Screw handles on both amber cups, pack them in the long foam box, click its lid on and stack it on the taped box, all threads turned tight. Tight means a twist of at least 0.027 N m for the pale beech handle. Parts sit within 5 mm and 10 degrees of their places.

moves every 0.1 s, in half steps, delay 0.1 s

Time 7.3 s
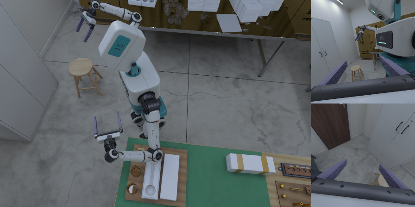C559 R353747546444573461440497580128e462730577 L425760385473507596596502527128e499801336

R498500499 B500500569
B500500573
B500500577
B500500579
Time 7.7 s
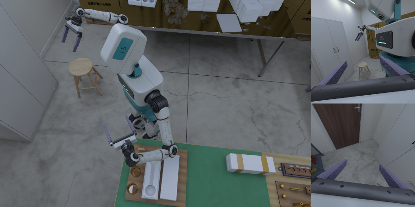C559 R336747517454573450425497566128e436730570 L442760374453507588588502547128e523801342

B500500581
B500500583
R501500499 L501500499500500500500 B500500584
B500500583
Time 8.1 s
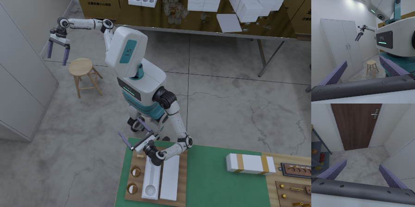C559 R325747479468574440411497545128e408730556 L462760367432507573573502568128e549801356

B500500582
L498500501500500500500 B500500582
B500500581
B500500578
